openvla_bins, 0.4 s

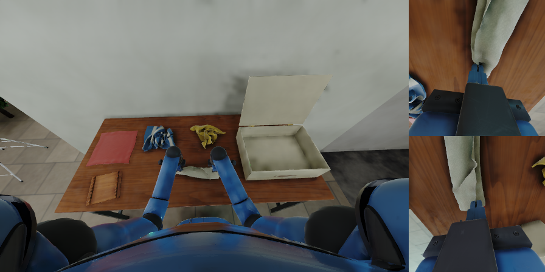R 64 193 835, -1 48 88, -5 -88 48, 2. L -157 209 879, 0 54 84, -5 84 -54, 2. Base. Camera 858, 0 -60 -80

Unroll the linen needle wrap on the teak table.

128 128 128 128 128 128 12 128 130 132 127 129 129 25 128 128 128
